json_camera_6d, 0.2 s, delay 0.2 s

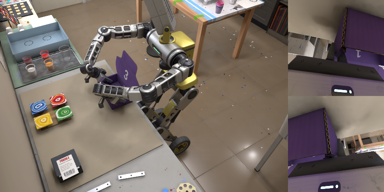R -230 -107 1692, 60 29 75, -46 -64 61, 9. L -128 24 1547, 59 29 75, -47 -64 61, 9. Base. Camera 1196, 0 -69 -72
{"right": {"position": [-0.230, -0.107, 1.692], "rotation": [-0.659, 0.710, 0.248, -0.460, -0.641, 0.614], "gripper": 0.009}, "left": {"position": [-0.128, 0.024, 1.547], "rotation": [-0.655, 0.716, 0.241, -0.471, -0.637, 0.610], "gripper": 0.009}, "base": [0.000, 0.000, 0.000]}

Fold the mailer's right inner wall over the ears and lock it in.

{"right": {"position": [-0.232, -0.106, 1.692], "rotation": [-0.670, 0.696, 0.259, -0.436, -0.650, 0.622], "gripper": 0.000}, "left": {"position": [-0.128, 0.031, 1.556], "rotation": [-0.653, 0.717, 0.243, -0.472, -0.636, 0.610], "gripper": 0.008}, "base": [0.000, 0.000, 0.000]}
